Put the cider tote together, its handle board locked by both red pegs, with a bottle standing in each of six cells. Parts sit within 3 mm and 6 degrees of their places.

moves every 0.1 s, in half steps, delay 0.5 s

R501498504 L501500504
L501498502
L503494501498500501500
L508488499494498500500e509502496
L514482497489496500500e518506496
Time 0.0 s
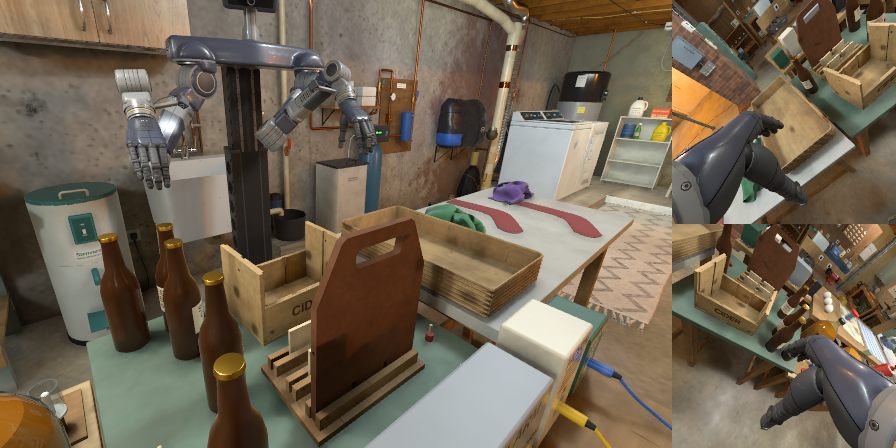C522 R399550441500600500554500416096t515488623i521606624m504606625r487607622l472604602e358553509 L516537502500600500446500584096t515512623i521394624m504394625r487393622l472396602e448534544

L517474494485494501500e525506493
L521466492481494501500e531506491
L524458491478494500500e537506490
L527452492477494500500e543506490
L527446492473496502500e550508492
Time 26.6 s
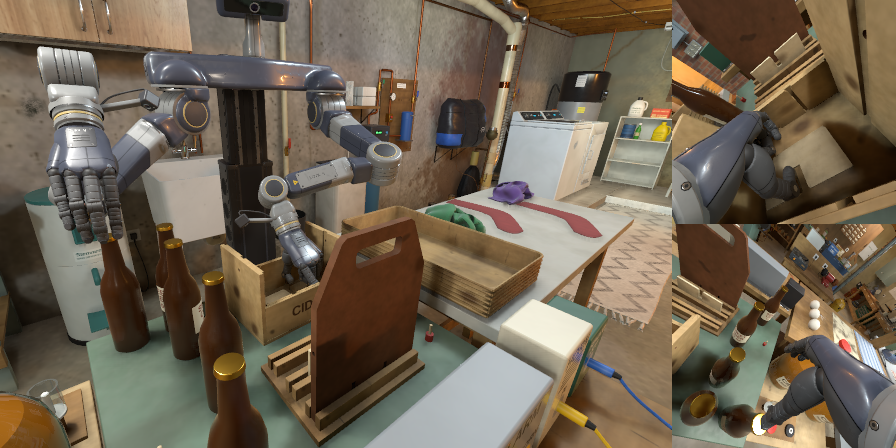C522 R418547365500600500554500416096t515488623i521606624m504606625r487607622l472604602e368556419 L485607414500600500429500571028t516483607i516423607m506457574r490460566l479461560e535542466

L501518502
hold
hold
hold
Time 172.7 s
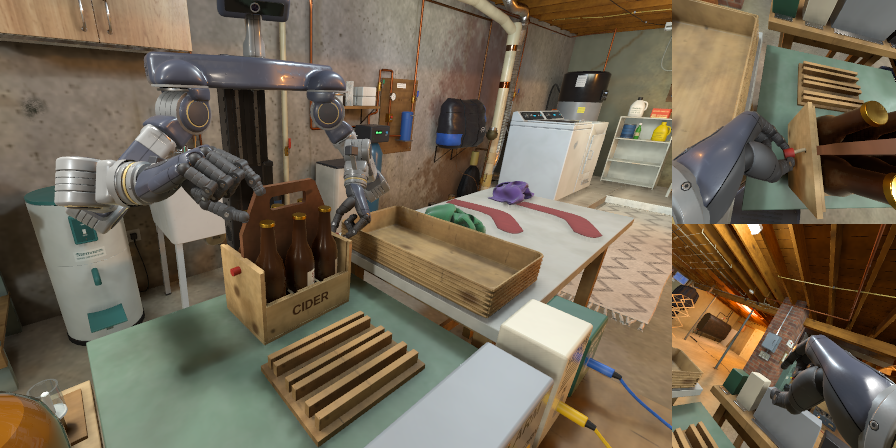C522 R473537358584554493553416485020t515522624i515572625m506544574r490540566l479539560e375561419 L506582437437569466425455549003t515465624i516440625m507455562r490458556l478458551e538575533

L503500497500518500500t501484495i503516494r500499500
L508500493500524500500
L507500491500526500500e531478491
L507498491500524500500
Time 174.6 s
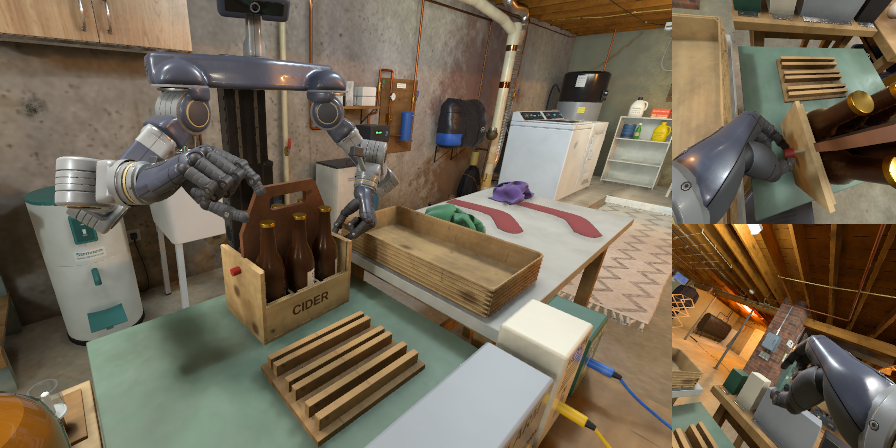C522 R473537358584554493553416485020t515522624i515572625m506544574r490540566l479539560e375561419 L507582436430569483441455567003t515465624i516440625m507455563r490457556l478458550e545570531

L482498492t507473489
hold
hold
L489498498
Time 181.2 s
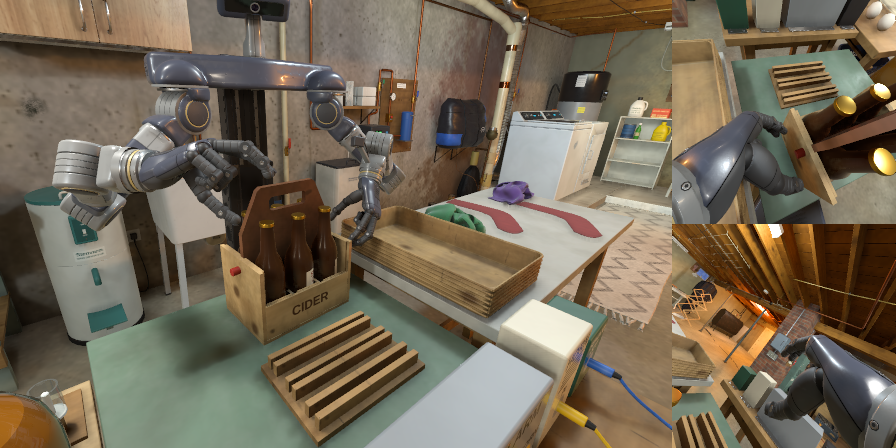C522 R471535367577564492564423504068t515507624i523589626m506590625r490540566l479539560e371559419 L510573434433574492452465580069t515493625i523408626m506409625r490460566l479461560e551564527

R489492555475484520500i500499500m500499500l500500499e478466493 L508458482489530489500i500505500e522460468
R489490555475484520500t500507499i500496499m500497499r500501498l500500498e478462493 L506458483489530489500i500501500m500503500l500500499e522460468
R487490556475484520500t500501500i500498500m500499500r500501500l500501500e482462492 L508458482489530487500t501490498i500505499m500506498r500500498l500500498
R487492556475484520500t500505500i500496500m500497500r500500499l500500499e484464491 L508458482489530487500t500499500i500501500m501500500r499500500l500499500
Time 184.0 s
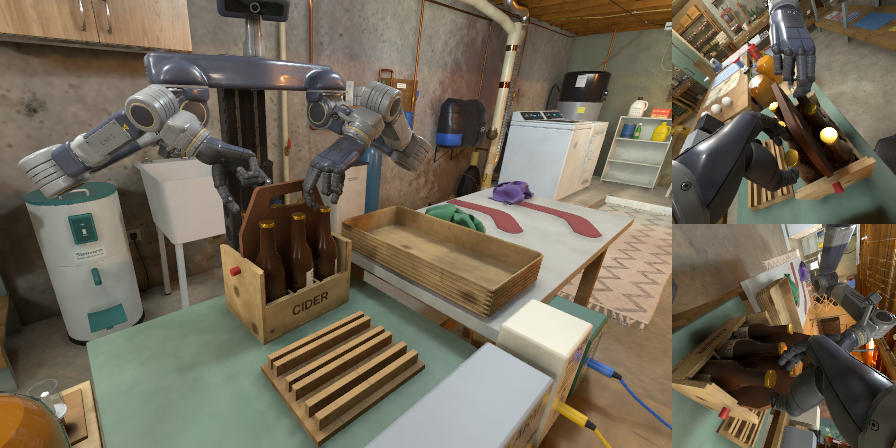C522 R460553406540584463572496569044t515517624i523576625m506576625r490540566l479539559e356542420 L499553416491599505573504568043t515482625i524424626m506424625r490460566l479461560e558538489

R499532503t500505500i500495500m500495500 L503532503t500494500i500506500m500505500
R499528503t500504500i500495500m500495500 L501528502t500495500i500506500m500505500
R499516503t500504500i500495500m500495500 L499516503t500495500i500506500m500505500
Rt500504500i500495500m500495500 L499504503t500495500i500506500m500505500
Rt500504500i500495500m500494500 Lt500495500i500506500m500505500
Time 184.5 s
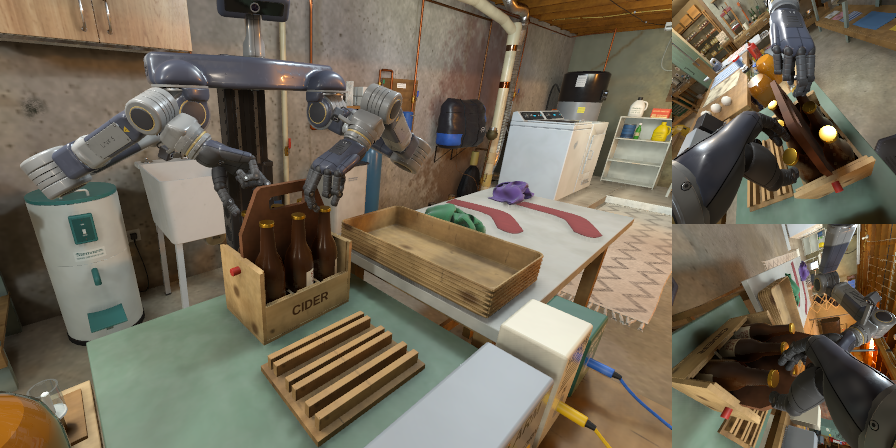C522 R460556406540584463572496569037t515521624i523573625m506572626r490540566l479539559e356545422 L499556416490599505573504568036t515478625i524428626m506427625r490460566l479461560e558541491

Rt500504500i500495500m500495500 Lt500500499i500501499m500505500
Rt500499500i500497500m500494500 Li500500499m500505500
R501500502t500505499i500497499m500497499 Lt500493498i499505499m500502499
Rt501515496i499493498m500494497r500500498l500500498 Lt501482496i499510498m500505498r500500498l500500498
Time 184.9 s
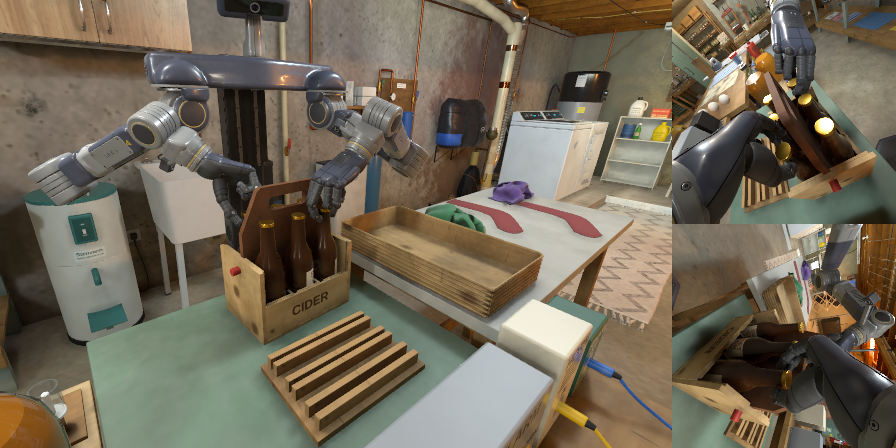C522 R460560406540584463572496569026t515525624i523566626m506566626r490540566l479539559e356547424 L499560416489599505573505568024t515473625i524435626m506434625r490460566l479461560e557543492

Rt502526492i499489496m500491495r500500497l501500497 L501500504t502478494i499512497m500507496r500500497l501500497
R500498504t503527491i498488496m499489495 L501498502
R502494512504500505500i498487495m499488494r500500497l501501497 L496494491i498512496m500509496r500500497l501499497
R504492518507500508500i498487496r500500497 L492492479499500498500t502480494r500500497
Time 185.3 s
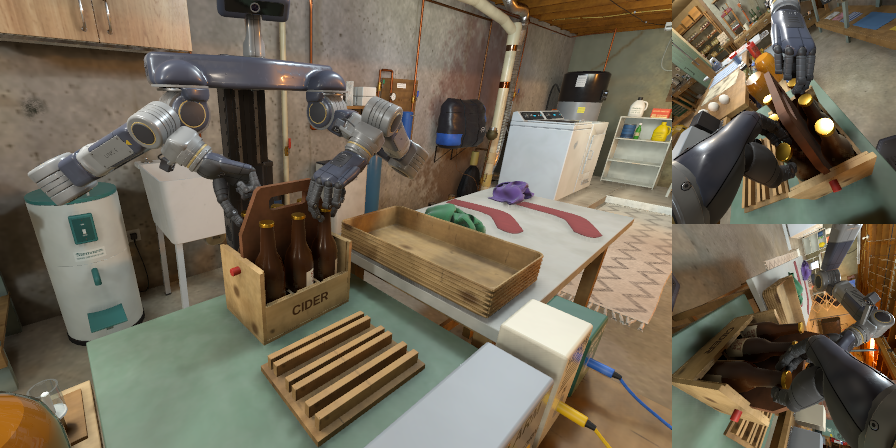C522 R460560406540584463572496569024t515525625i524564626m506562626r490540566l479539559e356547424 L499560416489599505573505568023t515474624i524435625m506436626r490460566l479461560e557543492

R503498514l500500498 L494498485499500498500t503478493i497513496l501500498
R501504508m500488495r500500497l500500498 L497504497t503477493i497514496m499510496r500500497l500500498
R497506503e497500503 L500506506l500500498
R495508498r500501497l500501498 L504508511t504474491i497515495m499511495r500499497l500500498
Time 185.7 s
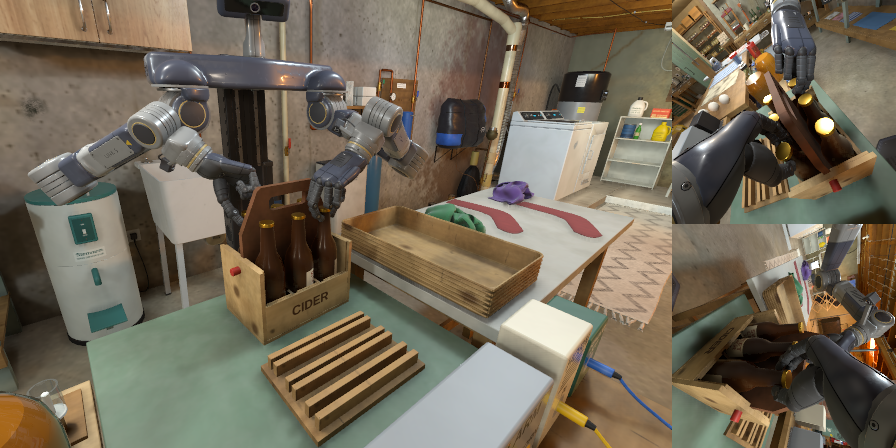C522 R460560407539585464572497569021t515528624i524564625m506563625r490540563l479539556e356546423 L499560415489599505573504568020t515471624i525436626m506436625r490460563l479461557e557543491

R494508489 L507508514l500499498
R493508486503500501500 L509508514r500499498
Rt506526491r499501498l500501498 Lm500510496
R497506497 L504506505i498515495r499499499l500499499
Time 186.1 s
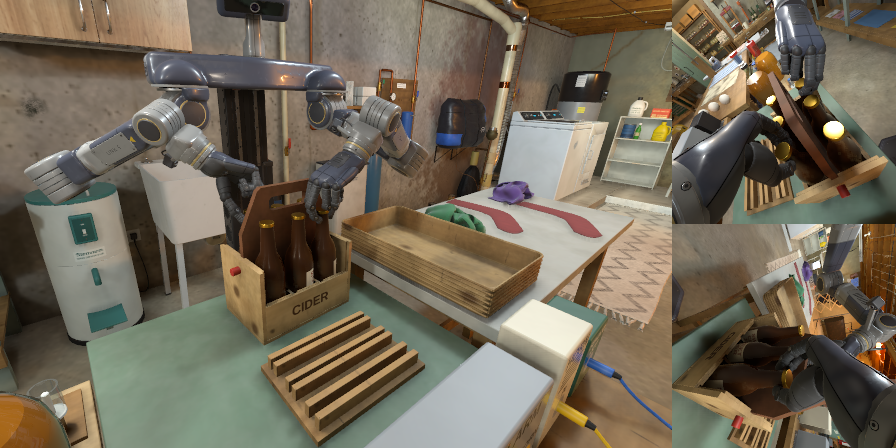C522 R460560408537586465572497569020t513528624i524563625m506563625r491540559l479540554e356545422 L498560413490599505573504568020t515471624i524436626m506437625r490460560l479460554e556542489

hold
hold
R499508503t504520494i498490497m500491496r500501500 L501508502t502480494i498512496m500508497r500499499
Rt501507499i499497499m500497499 L501510502t501493498i499504499m500503499r501500500
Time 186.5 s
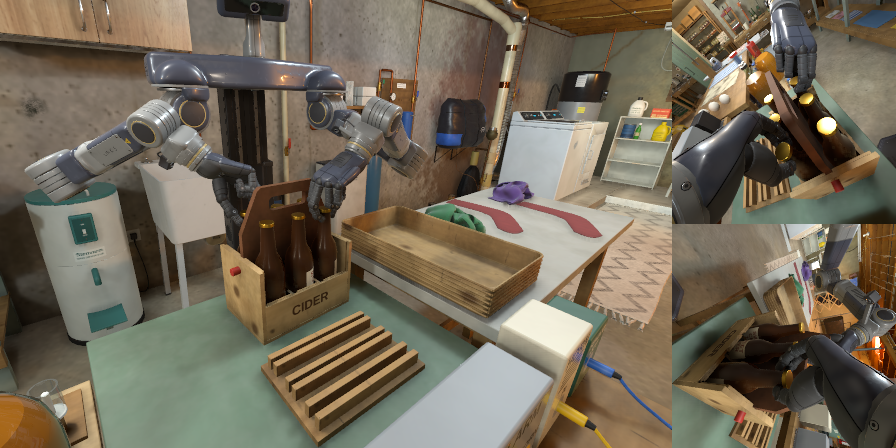C522 R459560406538586466572496569020t513528624i524563625m506563625r490541557l479541552e356546423 L499560415490599504573505568020t515471624i524436626m506437625r491459557l479459552e557543491

R498510501t500499500i500501500m500501500r500499500 Lt500501500i500499500m500499500
Rt500498500i500502500m500502500r500499500 Lt500502500i499498500m500498500r500501500
Rt501497500i501503500m500503500 Lt500503500i499497500m500497500
Rt501496500i500504500m500504500 Lt500504500i499497500m500496500
Rt502490500i500511500m500512500r500498502l501498502 Lt500511500i500488499m500489500r500501502l500502504
R500498504t501493500m500513500r500499506l500498505 Lt500508500i499488499r500501506l500501503
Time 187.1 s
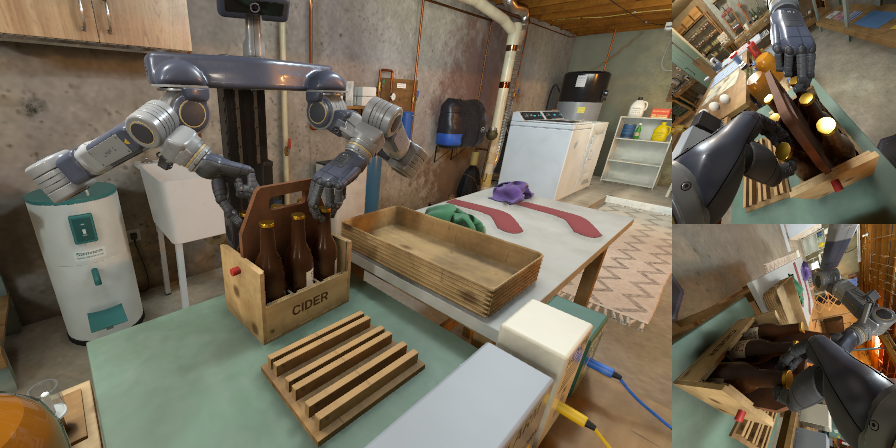C522 R459560406538586466572496569022t513527624i524564625m506563625r490542556l478541551e356546423 L499560415490599504573505568021t516472624i525436626m506436625r490458556l478459551e557544491

Rt501495500i500507500m500508500l500499504 L500498504i499492499r500500505l500502506
Rt501499500m500501500r500500504l500499506 Li500499500r500500504
R501484502r500500502 L501486502i500502500l501501504e505484496
R501460502r500500502l501500504 L501462502r500500502
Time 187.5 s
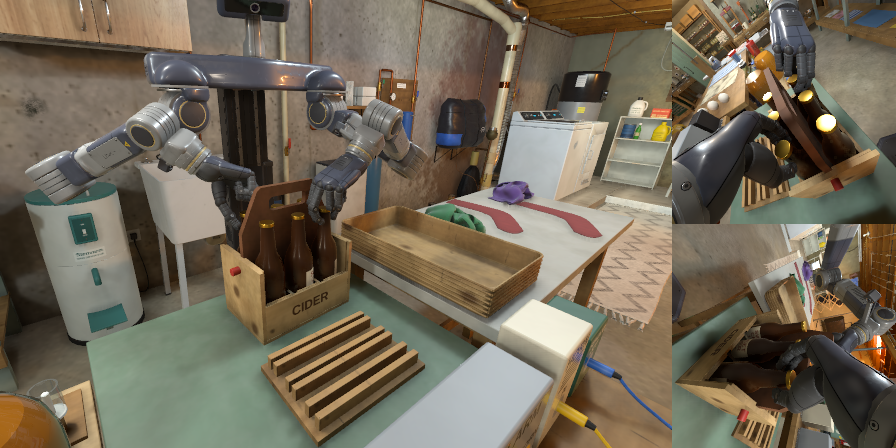C522 R459562406537587466572496569030t513523624i524568625m506568625r490541556l478541551e356546423 L500562415490599505573504568029t516476624i524431626m506433625r490459557l478459551e557544492

R499436503r500500502 L505436507r500500502l501500502
R499416503r500500502e506444464 L509418514r500500502l500500501
R494408496r500500502e504438464 L515412518r500500502
R482414485e500446477 L519414521
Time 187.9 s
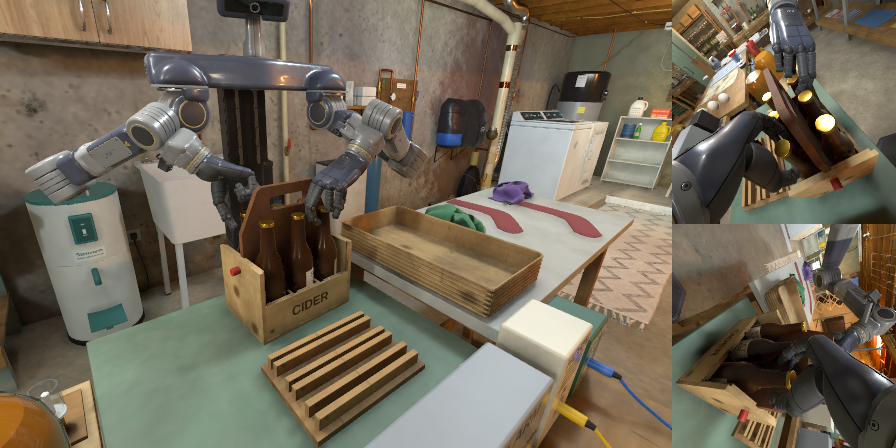C522 R459561406537587466572496569045t515517624i524576625m506577625r490540562l478539557e356545423 L499561415490599505573504568045t515483624i524422625m506424625r490460562l478461557e557543491

R476428481e498460488 L519426521
R476446481e498472494 L515444516
R484468487 L511464511
R493488494
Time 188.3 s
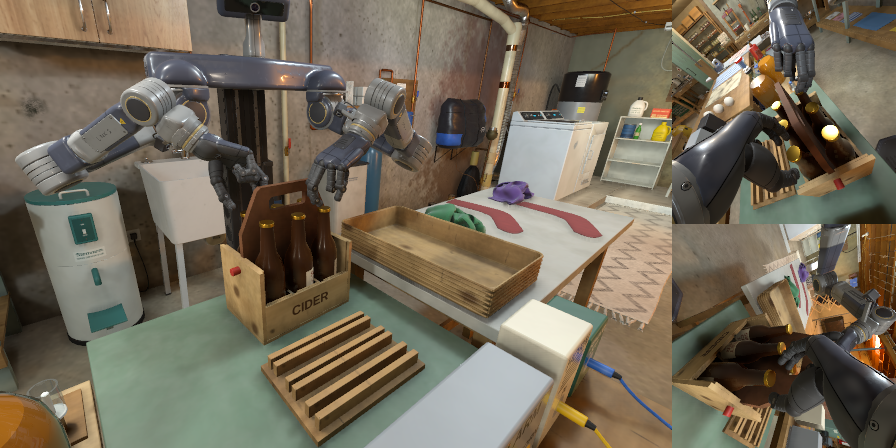C522 R458546406537587466572496569045t515517624i524576625m506576625r490540565l479539560e357534416 L501546417490599504573504568044t515483624i524423625m506424625r490460565l479461559e559534489

hold
L501500502
hold
hold
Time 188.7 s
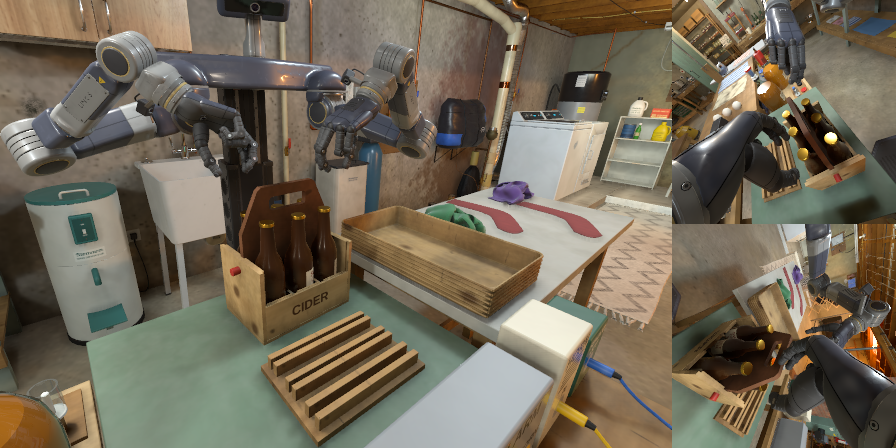C522 R454532401537587466572496569045t515517624i524576625m506576625r490540566l479539560e356528414 L505532420490599504573504568044t515483624i524423625m506424625r490460566l479461559e561526489

R499498503
hold
hold
hold
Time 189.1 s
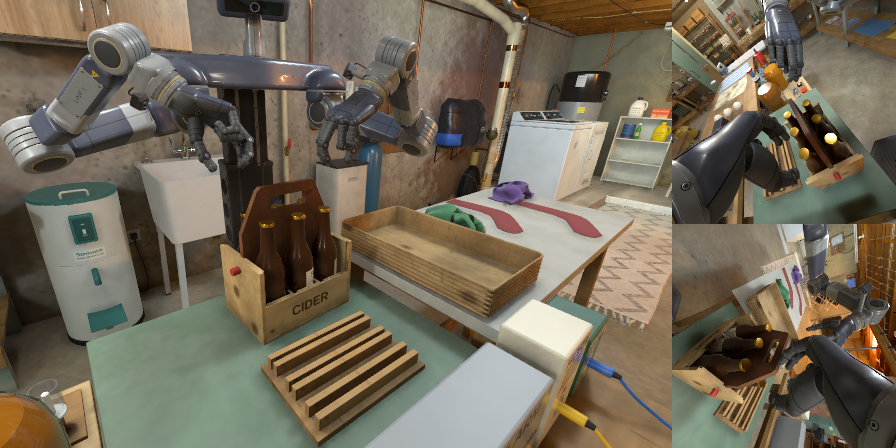C522 R453531401537587466572496569045t515517624i524576625m506576625r490540566l479539560e356528414 L505531420490599505573504568044t515483624i524423625m506424625r490460566l479461559e561526489

hold
hold
hold
hold
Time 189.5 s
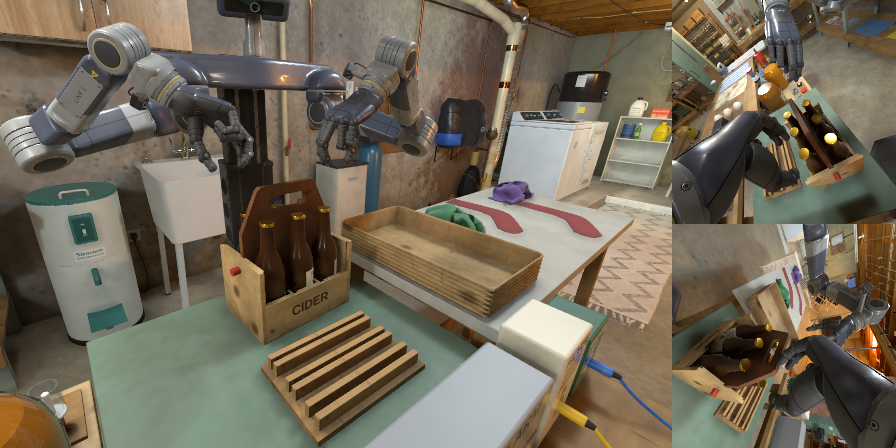C522 R453531401537587466572496569045t515517624i524576625m506576625r490540566l479539560e356528414 L505531420490599505573504568044t515483624i524423625m506424625r490460566l479461559e561526489

hold
hold
hold
hold
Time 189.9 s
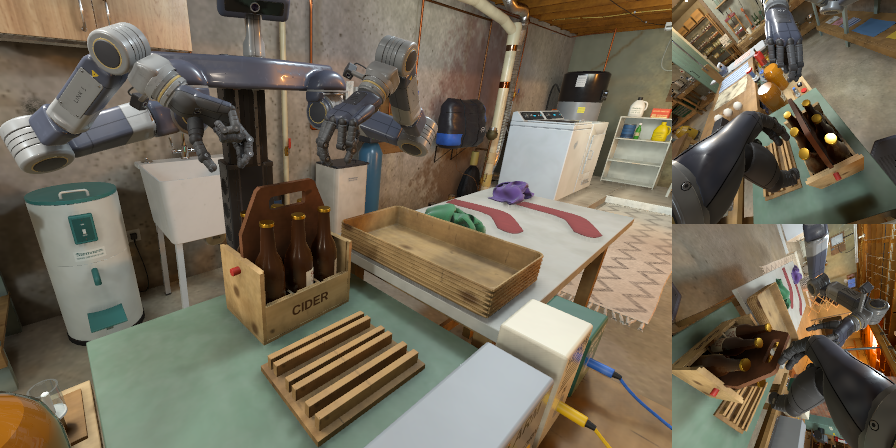C522 R453531401537587466572496569045t515517624i524576625m506576625r490540566l479539560e356528414 L505531420490599505573504568044t515483624i524423625m506424625r490460566l479461559e561526489

done
